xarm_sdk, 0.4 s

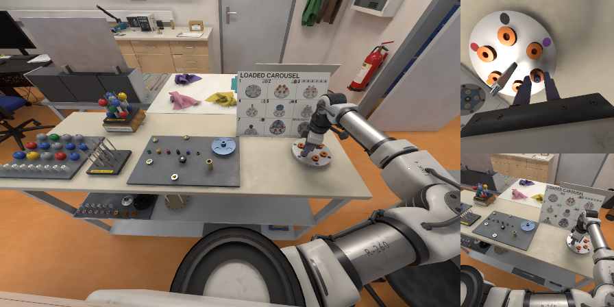R 720 -282 53, 0 0 -100, -95 30 0, 26. Base. Camera 248 6 544, 66 5 -75, 8 -100 0
arm.set_servo_cartesian([720.1, -282.0, 52.6, -180.0, 0.1, -107.7])
arm.set_gripper_position(198)
base.move(0.0, 0.0, 0.0)

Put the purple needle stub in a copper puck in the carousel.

arm.set_servo_cartesian([718.6, -254.7, 80.2, -180.0, 0.1, -107.7])
base.move(-0.1, -0.2, 0.0)
